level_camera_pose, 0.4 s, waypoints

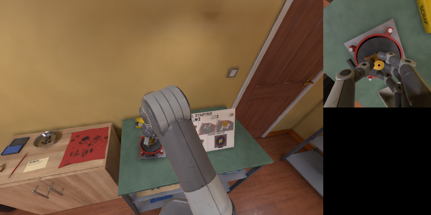R -75 757 506, 0 100 0, 40 0 92, 24, tips 0 -19 175, 30 9 175, 0 28 179, -30 9 175. Base. Camera 851, 0 66 75, 100 0 0
R481689376500600500540500592024t500500500i500500500m500500500r500500500 B500500500

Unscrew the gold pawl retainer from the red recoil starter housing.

R482689377500600500456500590009t500510496i500501500m500485496r500501500
